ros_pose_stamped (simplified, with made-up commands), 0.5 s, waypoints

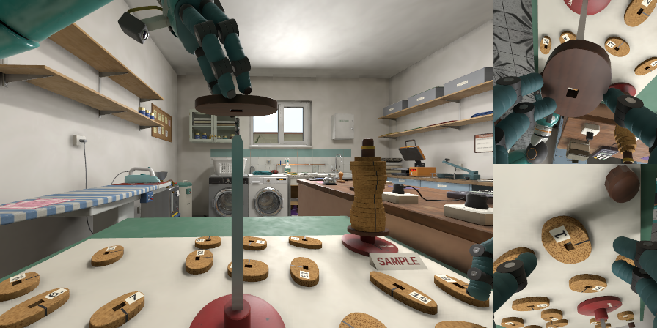R 382 -311 67, 4 45 -89, -95 29 10, 66, tips 0 -43 146, 12 41 147, -12 41 147. L 417 13 320, 0 -46 -89, 98 16 -8, 47, tips 0 34 146, 12 -35 147, -12 -24 146. Base. Head -1 0. Camera 192 -2 232, 100 -2 0, -2 -100 0
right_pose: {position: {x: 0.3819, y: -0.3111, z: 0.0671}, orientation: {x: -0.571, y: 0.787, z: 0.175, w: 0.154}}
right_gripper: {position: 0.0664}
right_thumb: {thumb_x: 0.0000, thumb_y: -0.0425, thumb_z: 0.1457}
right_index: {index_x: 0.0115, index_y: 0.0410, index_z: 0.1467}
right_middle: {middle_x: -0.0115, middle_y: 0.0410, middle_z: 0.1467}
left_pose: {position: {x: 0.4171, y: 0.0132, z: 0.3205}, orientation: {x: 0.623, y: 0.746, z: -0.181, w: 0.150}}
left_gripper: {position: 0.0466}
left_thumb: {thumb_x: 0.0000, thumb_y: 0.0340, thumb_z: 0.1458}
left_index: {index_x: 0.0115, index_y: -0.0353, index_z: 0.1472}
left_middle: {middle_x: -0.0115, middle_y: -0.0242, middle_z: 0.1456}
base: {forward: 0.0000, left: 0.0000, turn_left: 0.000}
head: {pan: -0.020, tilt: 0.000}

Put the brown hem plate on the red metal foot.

right_pose: {position: {x: 0.3821, y: -0.3113, z: 0.0670}, orientation: {x: -0.571, y: 0.787, z: 0.174, w: 0.154}}
right_gripper: {position: 0.0666}
right_thumb: {thumb_x: 0.0000, thumb_y: -0.0429, thumb_z: 0.1458}
right_index: {index_x: 0.0115, index_y: 0.0413, index_z: 0.1468}
right_middle: {middle_x: -0.0115, middle_y: 0.0414, middle_z: 0.1468}
left_pose: {position: {x: 0.4159, y: 0.0127, z: 0.2245}, orientation: {x: 0.623, y: 0.745, z: -0.183, w: 0.149}}
left_gripper: {position: 0.0319}
left_thumb: {thumb_x: 0.0000, thumb_y: 0.0265, thumb_z: 0.1445}
left_index: {index_x: 0.0115, index_y: -0.0228, index_z: 0.1453}
left_middle: {middle_x: -0.0115, middle_y: -0.0241, middle_z: 0.1456}
base: {forward: -0.0002, left: 0.0001, turn_left: 0.000}
head: {pan: -0.020, tilt: -0.001}
